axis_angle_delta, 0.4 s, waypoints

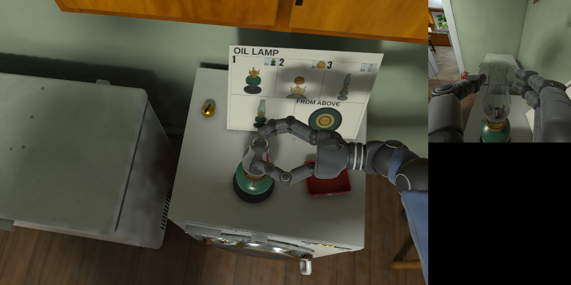R 818 -228 332, -14 97 -18, 99 14 -1, 54, tips 0 -39 176, 15 38 178, -15 38 178. Camera 541 -243 1113, 31 16 -94, 31 -95 -6

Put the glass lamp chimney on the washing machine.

position: -0.2 0.8 0.0; rotation: 0.56 -0.36 -0.75 0.2; gripper: 5.4; thumb: 0.0 -0.1 0.0; index: 0.0 0.0 0.1; middle: 0.0 0.0 0.1
